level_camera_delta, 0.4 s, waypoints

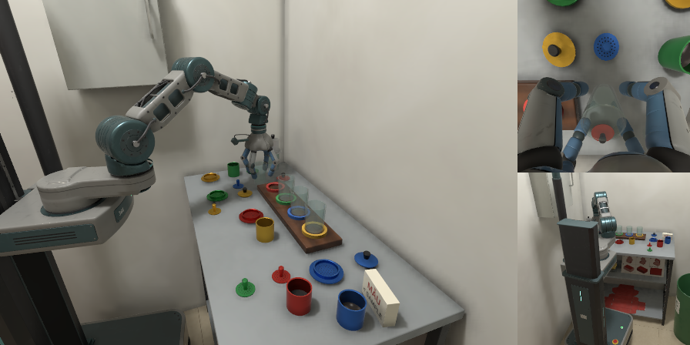R -9 430 1039, 0 100 -1, 45 1 89, 72, tips 0 -45 157, 46 0 157, 0 46 158, -45 0 157. Camera 486, -1 39 92, 100 3 0

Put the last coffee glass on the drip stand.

R500508500500500500500t500500500i501500500m500500500r499500500
